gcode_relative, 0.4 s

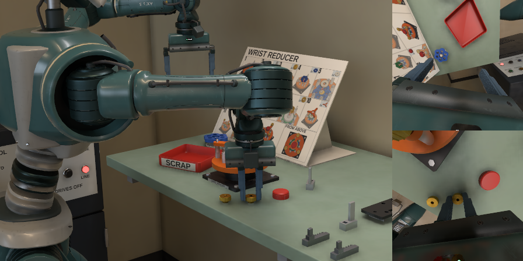R 417 -107 19, 1 0 -100, 93 -37 1, 24. L 439 319 223, 0 0 -100, -97 26 0, 110. Base. Camera -190 -1375 554, 34 90 -26, 93 -36 -4

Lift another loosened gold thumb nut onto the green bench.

T1 G91 G1 X0.0 Y0.0 Z0.0 A-0.1 B0.0 C-0.2 S35.3
